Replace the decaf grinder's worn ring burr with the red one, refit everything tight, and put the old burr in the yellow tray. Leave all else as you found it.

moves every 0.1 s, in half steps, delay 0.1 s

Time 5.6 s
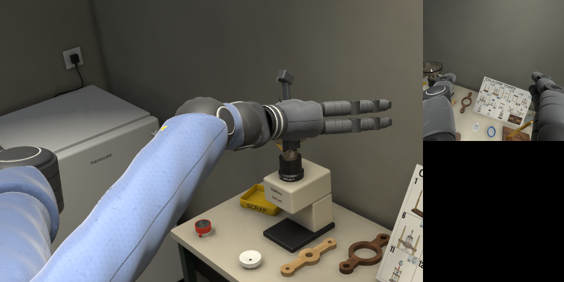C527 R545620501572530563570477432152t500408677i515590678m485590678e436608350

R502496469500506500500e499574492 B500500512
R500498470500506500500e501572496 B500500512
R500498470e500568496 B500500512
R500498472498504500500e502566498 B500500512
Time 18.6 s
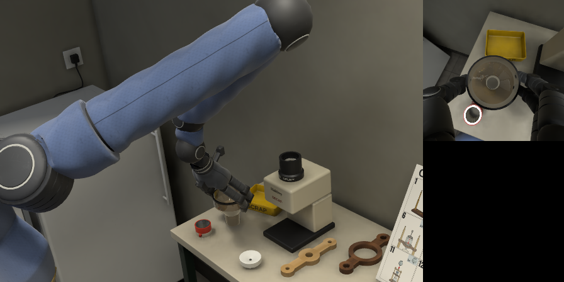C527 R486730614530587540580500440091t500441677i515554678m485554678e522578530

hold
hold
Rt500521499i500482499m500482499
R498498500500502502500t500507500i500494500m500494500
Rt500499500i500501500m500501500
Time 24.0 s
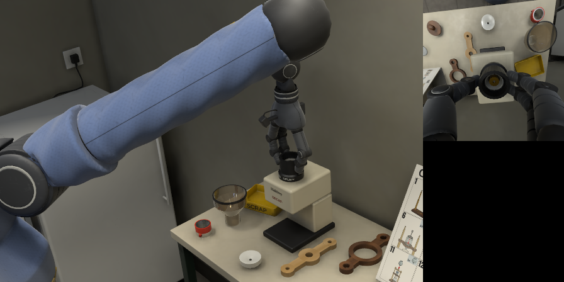C527 R530692593500600500453500588049t500464677i515535678m485534678e523569489

R496496499500422500500
R496496499500404500500
R496496499500400500500e484468516
R496496499502400498500
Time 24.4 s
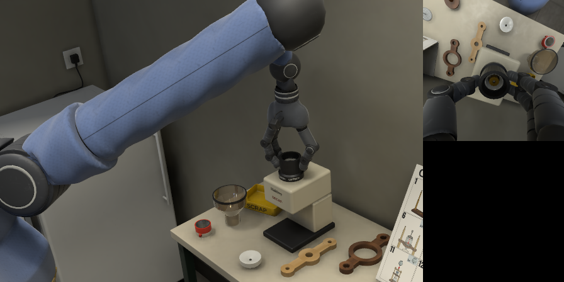C527 R530692593500600500409500542048t500464677i515535678m485534678e520563492

R496496499502402498500
R498496496500402500500
R498496498500398500500
R498496496500398498500e478466521
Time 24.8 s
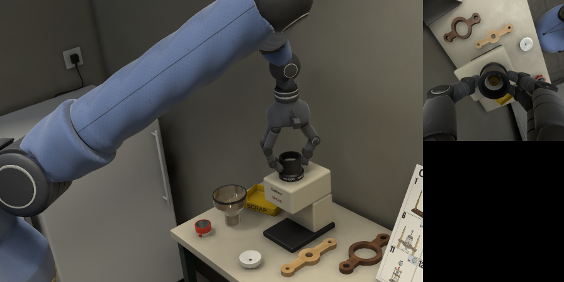C527 R530692593500600500402500480048t500464677i515535678m485534678e517558494

R498496496502398498500
R498496496502398500500
R498496496502396500500
R498496496500398498500e475466529
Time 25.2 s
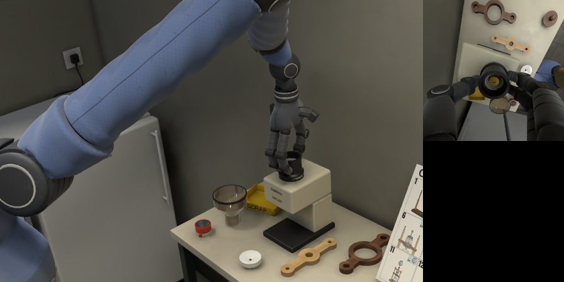C527 R530692593499600500452500412048t500464677i515535678m485534678e511548498

R498496496500398498500
R498496496502398498500
R500496496502398500500
R500496496502398500500e474472532
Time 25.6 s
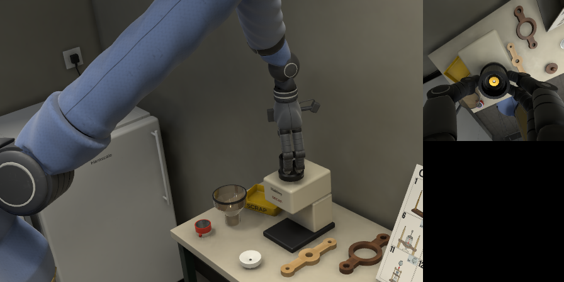C527 R529692593500600500526500403048t500463677i515535678m485534678e504540504

R500496496502398500500
R500496498502398500500
R500496498502398500500
R500496498502400500500
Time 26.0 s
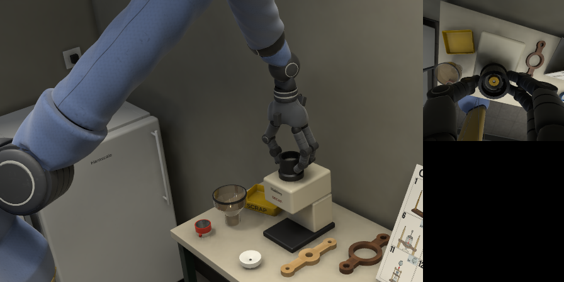C527 R529692593500600499580500441048t500463677i515535678m485534678e499535510

R500496498502428500500
R500496498502470500500
hold
hold
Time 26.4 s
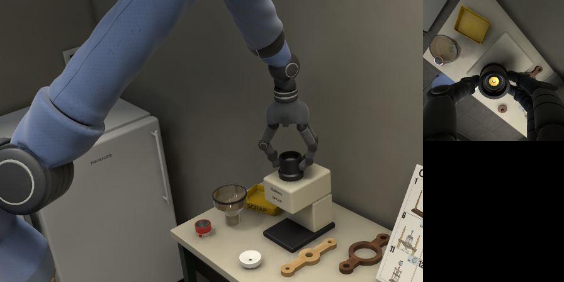C527 R529692593500600500598500478048t500463677i515535678m485534678e494530514

Rt500517495i500487497m500488497
R498496500500502500500t500504499i500497499m500497499e517518494
R498496500500504500500t500499500i500501500m500501500
Rt500498500i500502500m500502500
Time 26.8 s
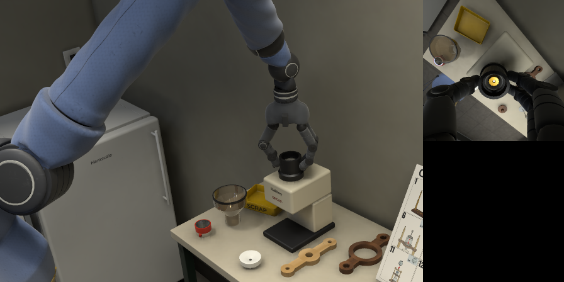C527 R529692593500600500597500478051t500462677i515536678m485535678e496532512

R498496498500506500500t500497500i500503500m500503500
R498496498500514500500t500496500i500505500m500506500
R498496498500546500500t500496500i500505500m500506500
R498496498500582502500m500504500
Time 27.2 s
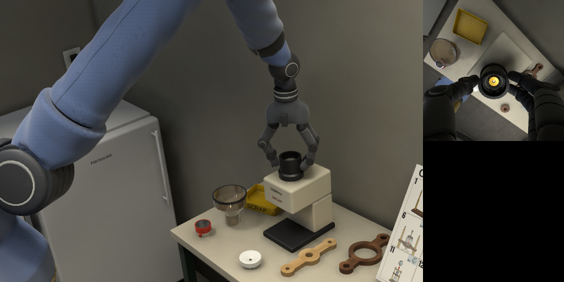C527 R529692593500600500595500469059t500458677i515539678m485539678e496532512

R498498498500600502500t500499500
R498498498500602500500
R498498498498602500500
R498496500498600500500
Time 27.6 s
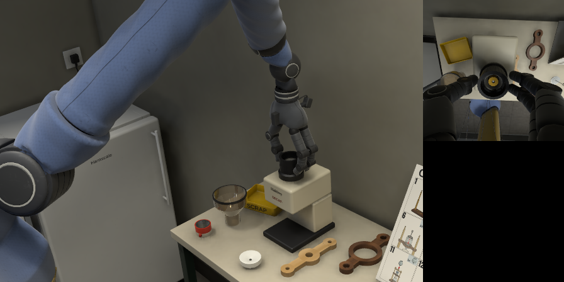C527 R530692593500600500541501409063t500457677i515542678m485542678e505540503

R498496500500600500500
R498496498500602500500
R498496498500602500500e529538486
R498498498498602500500
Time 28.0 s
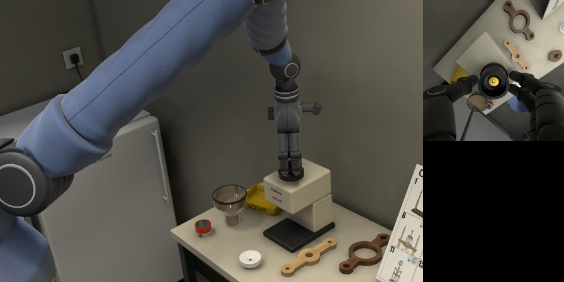C527 R530692593500600501468501405063t500457677i515542678m485542678e511548498

R496498499498602500500
R498498498500602500500
R498496498500602500500
R498496498498600500500
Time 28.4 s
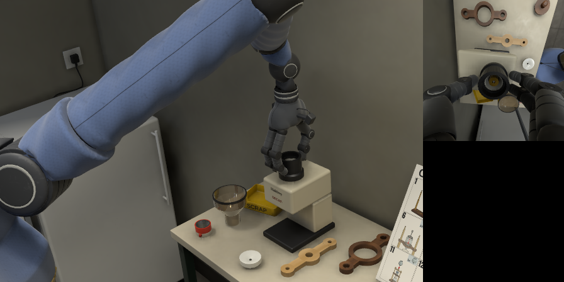C527 R530692593500600501416501446063t500457677i515542678m485542678e515554494

R498496498498600500500
R496498500500598500500e519536494
R496498499500598500500
R496498497498598502500
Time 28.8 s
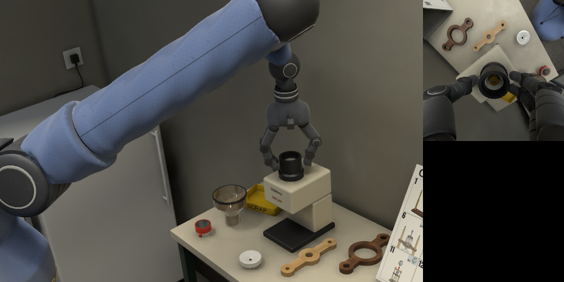C527 R530692593501600500401500517063t500457677i515542678m485542678e519562491

R498496498500596502500
R498496498500596500500
R498496498498596500500
R496496499498596500500
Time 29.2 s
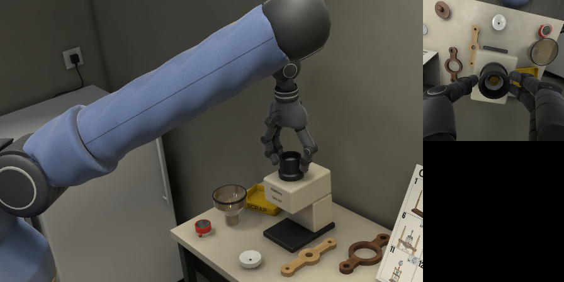C527 R530692593500600500438500578063t500457677i515542678m485542678e523569489

R496498499500598500500e514530498
R496498499500598500500
R498496498500596500500
R496496499500596500500t500505500i500495500m500495500
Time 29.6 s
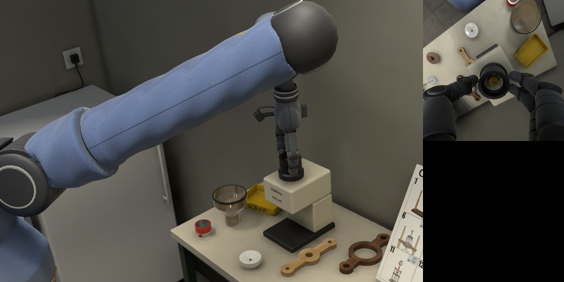C527 R530692593500600500506500600063t500457677i515542678m485542678e525575488

R496496499500596500500
R498498498500588502500t500505500i500495500
R498498498500552500500t500505500i500495500m500495500e502508504
R498496498t500501500i500495500m500495500e493480509
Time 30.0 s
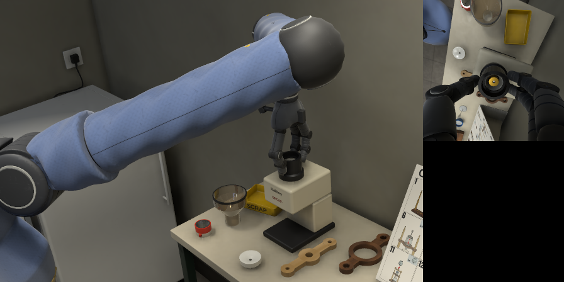C527 R529692593499600500566500576054t500461677i515537678m485537678e528581486

R496494500500496500500i500501500m500495500e489470509
R496496499500480500500t500505499i500498500m500498500e491476507
R498496498500448500500t500512497i500493498m500494498
R498496498502418500500t500518495i500488497m500490497
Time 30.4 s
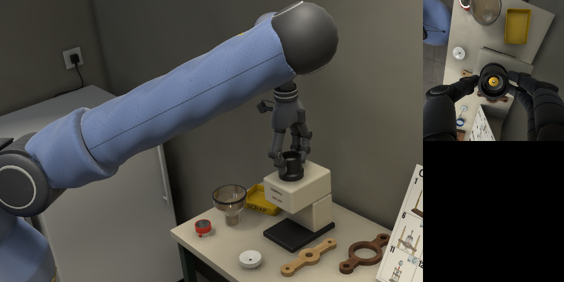C527 R529692593500600499559501581052t500462677i515536678m485536678e526575488

R498496498502406500500i500488497m500488497e489474507
R498494498500402500500t500517496i500488498
R498494500500402498500
R498494500502402500500
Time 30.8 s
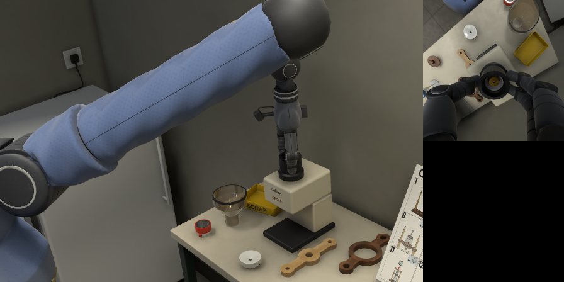C527 R530692593500600499493501600049t500463676i515535678m485535678e523569490

R498494498502406500500
R498494498502410500500e495490507
R498494498500412498500
R498494498500408498500
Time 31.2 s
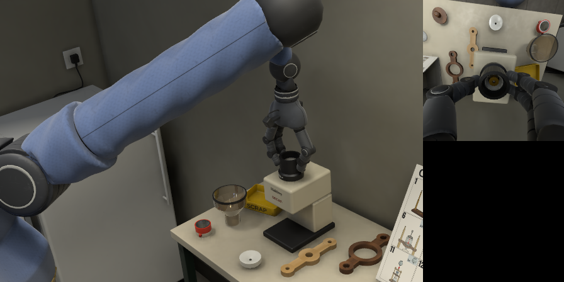C527 R530692593500600500431500572049t500463676i515535678m485535678e520564491

R496496499502404500500
R498494498502400500500
R498494498502398498500
R496496499500398498500
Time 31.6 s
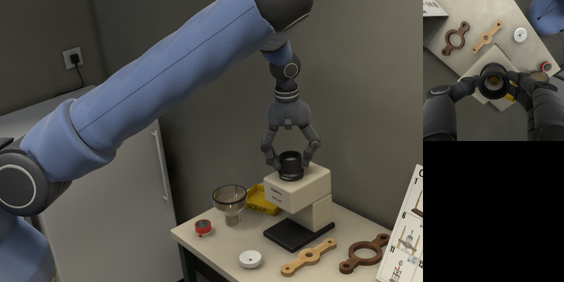C527 R530692593500600500400500498049t500463676i515535678m485535678e516556494

R496494499500398500500
R498494498502398500500
R498494498502398500500e476470521
R498494498502400498500
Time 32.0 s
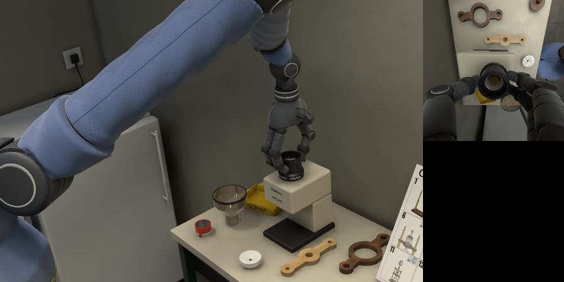C527 R530692593500600500422500437049t500463677i515535678m485535678e512550497

R496494499502398498500
R498494498502398500500
R498496498502400500500
R498494498502398498500e474470532
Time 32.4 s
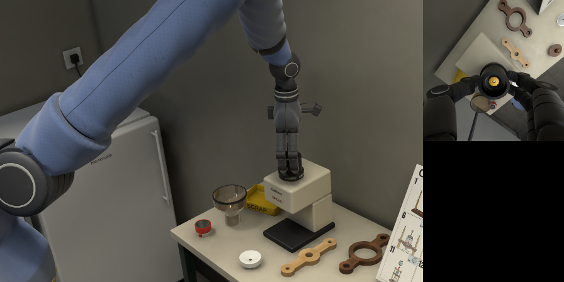C527 R530692593500600500496500400049t500463677i515535678m485535678e505541503

R498494496502398498500
R498496496502398500500
R498494496502398500500
R498494496500398500500
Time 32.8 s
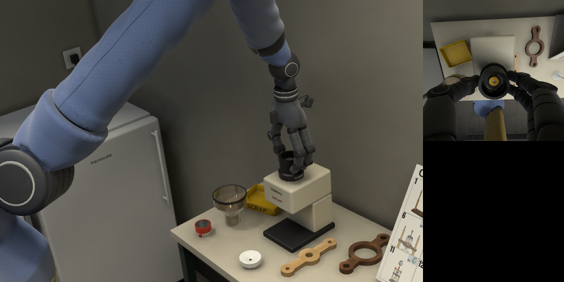C527 R529692593500600500559500419049t500463677i515535678m485535678e500535508

R498496498500400500500e469476542
R498494498502410500500
R498494496502444500500
hold
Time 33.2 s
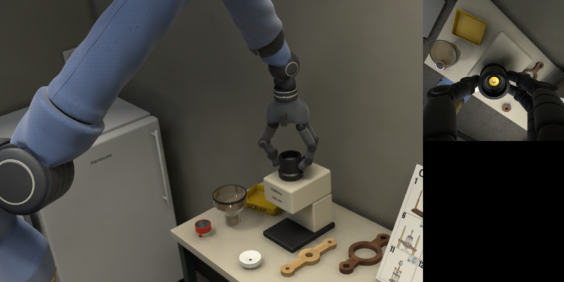C527 R529692593500600500597500475049t500463677i515535678m485535678e492529516

hold
Rt500516496i500489497
Rt500508498i500495499m500495499e516514496
R498496498500504500500t500499500i500500501m500501500e523520489
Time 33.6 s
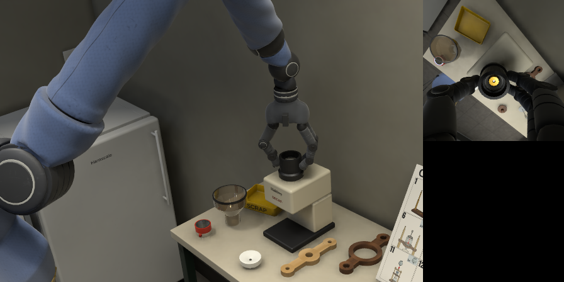C527 R529692593500600500598500478050t500463677i515535678m485535678e492529516

R498496498500506500500t500498500i500501500m500501500e526524485
R498496498500514500500t500498500i500503500m500503500e528526484
R498496498500548500500t500497500i500504500m500504500
R498496500500584502500t500496500i500506500m500505500
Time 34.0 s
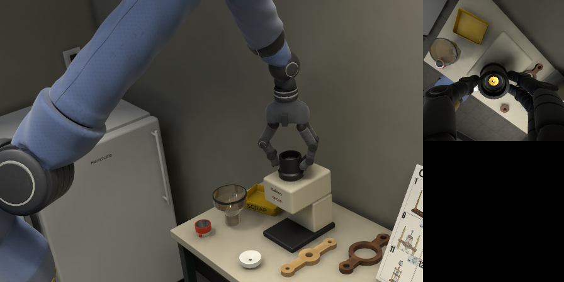C527 R529692593500600500595500469055t500460677i515537678m485537678e495531512

R498498500500600502500t500496500i500504500
R498498498498602500500t500498500
R498496498498600500500
R496496500500600500500
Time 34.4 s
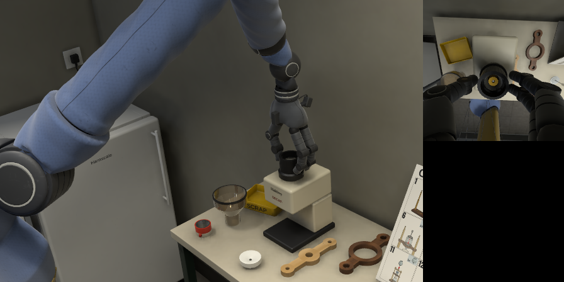C527 R530692593500600500550500413063t500456677i515542678m485541678e502538505

R496498499500602500500
R498496498498602500500
R498496498498600500500e527536489
R498498498500602500500
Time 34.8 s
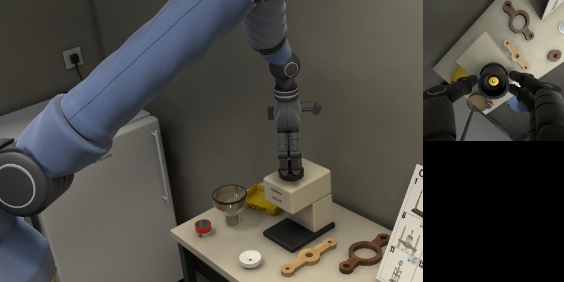C527 R530692593500600500468500405063t500456677i515542678m485541678e510548498

R498498498500602500500
R498496498500600500500
R498496498498600500500
R498496500498602500500e524536495
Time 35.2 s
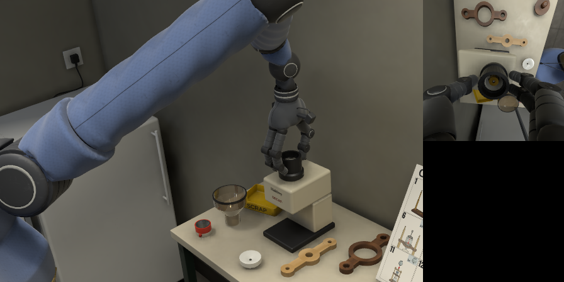C527 R530691593500600500412500453063t500456677i515542678m485541678e516556494

R498498498500602500500
R496498499500598500500
R496498497498596502500
R498496498498592502500e510520503
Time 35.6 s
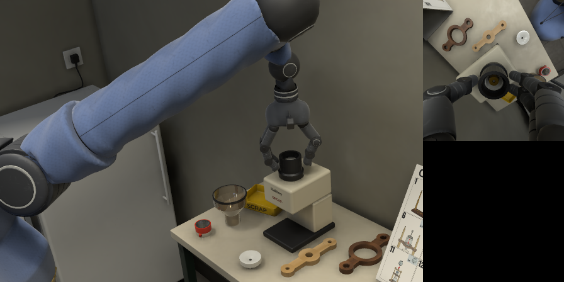C527 R530692593500600500403500526063t500456677i515542678m485541678e520563491

R498496498500588500500e504510503
R496496499500588500500
R496496497500592500500
R498498498500596500500
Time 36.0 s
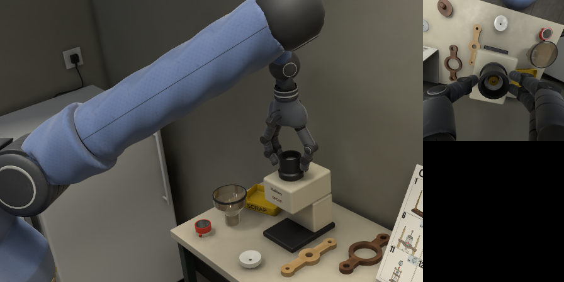C527 R530692593500600500434500575063t500456677i515542678m485541678e521565490

R498498498500596500500
R496496499498596502500
R496496499498598502500e512528500
R496496500500598500500t500504500i500495500m500496500
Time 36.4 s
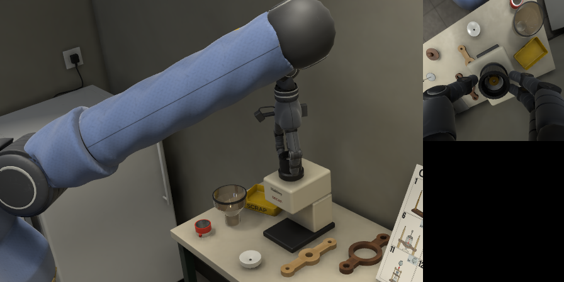C527 R529692593499600500509500600063t500456677i515542678m485541678e525574488

R498496498500596500500t500505500m500495500
R498496498500594500500t500505500i500495500
R498498498500564500500t500505500i500494500m500495500e504510503
Rt500501500i500494500m500495500e495488509
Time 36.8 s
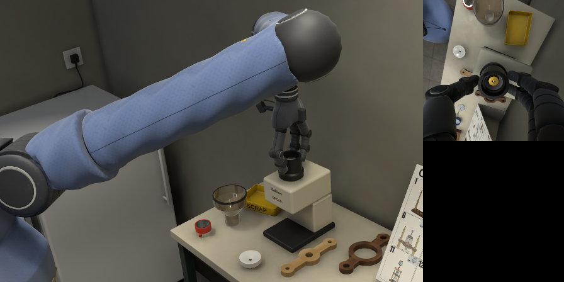C527 R530692593500600500566500575053t500461677i515536678m485536678e527578487

R496496499500498500500i500499500e491478509
R496496499500488500500t500506499i500496499m500498500e491478509
R496496499500460500500t500512497i500491497m500493498
R498496498500426500500t500518495i500487496m500489497
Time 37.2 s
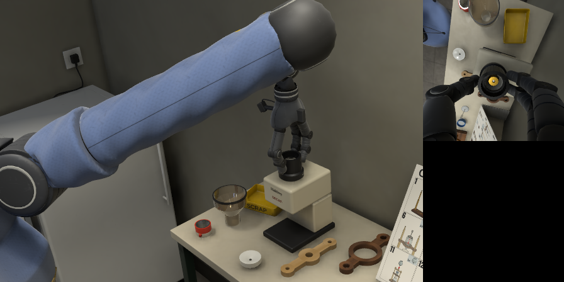C527 R529692593500600499557501582051t500462677i515535678m485535678e524572489

R498496498502406500500i500487497m500488497e487472510
R498496498502402500500
R498494498502406498500
R498494498500410498500
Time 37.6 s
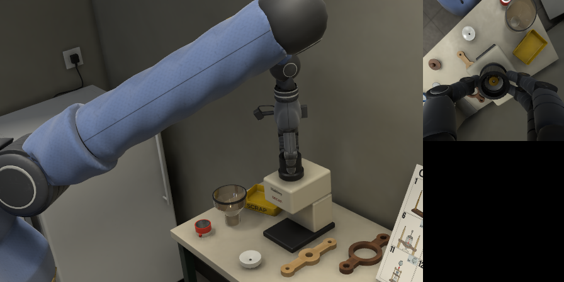C527 R530692593500600500498500600049t500463676i515534678m485535678e522567490

R498496498500414500500e497494506
R498496498500410500500
R498494498502406500500
R498494498502402498500
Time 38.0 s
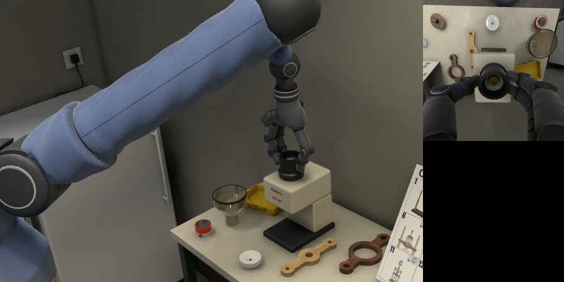C527 R530692593500600500430500571049t500463676i515534678m485535678e519561492

R498496498502400498500
R498496500500400500500
R498494498500398500500
R498494498502398498500e478466521
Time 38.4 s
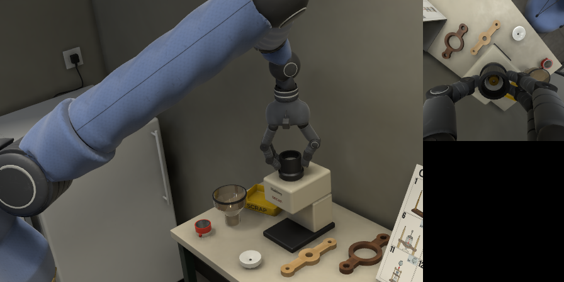C527 R530692593500600499400500504049t500463676i515535678m485535678e515554495

R498496498502400498500
R498494498500398500500
R498494498500398500500
R496496499502398500500
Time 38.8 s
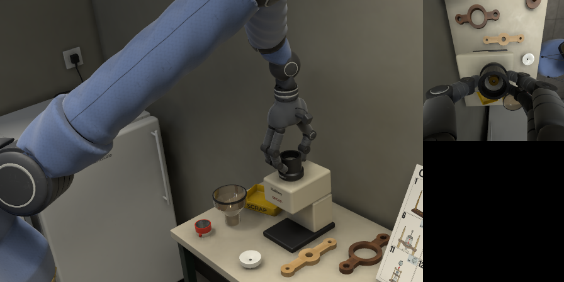C527 R530692593500600499425499434049t500463676i515535678m485535678e509546500

R496494499502398500500e475470525
R498494498502398498500
R496496499502400498500
R496494499502400500500
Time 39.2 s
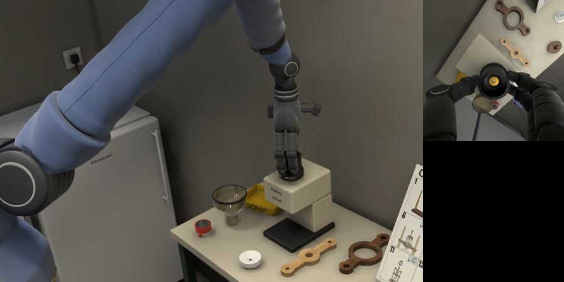C527 R530691593500600500482500402049t500463676i515534678m485535678e504540504

R498494498502398500500
R498494496502398500500e470474534
R498494496502400500500
R496494499502400500500
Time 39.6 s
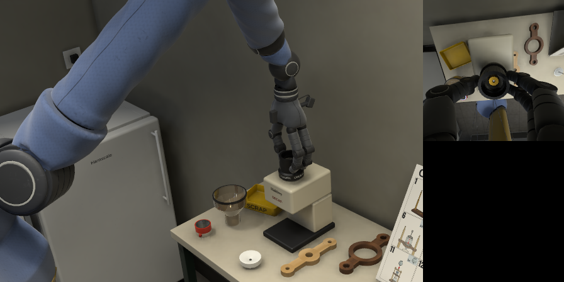C527 R530691593500600500554500416049t500463676i515534678m485535678e497533510

R498494496502398500500
R498494496502400500500
R498494496500432500500
R498494498500472500500
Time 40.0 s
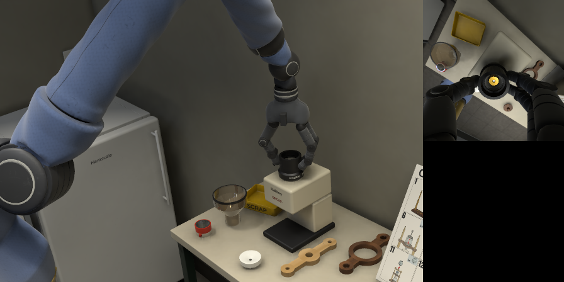C527 R529691593500600500597500476049t500463676i515535678m485535678e489527519

hold
hold
hold
R498496498500502500500t500514497i500489498m500490498
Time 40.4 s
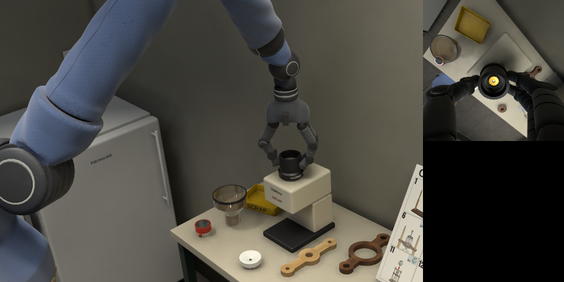C527 R529691593500600500598500479049t500463676i515534678m485535678e489527519

R498496498500504500500t500506499i500495499m500496499e521516489
R498494498500506500500t500499500i500501500m500501500e530522480
R498496498500514502500t500498500i500502500m500502500e531524478
R498496498500548500500t500497500i500503500m500503500
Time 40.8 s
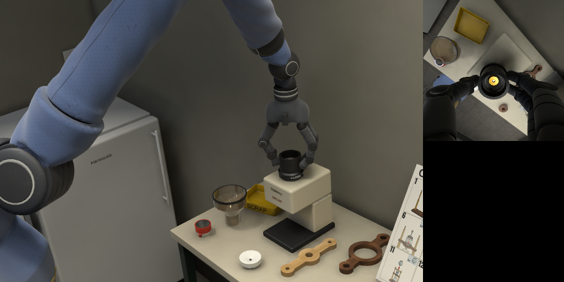C527 R529691593500600500597500475053t500461677i515536678m485536678e491528516

R496496499500582500500t500497500i500504500m500504500
R496496499500598500500t500496500i500505500m500504500
R498498500500602500500t500498500m500503500
R498498500500602500500m500502500
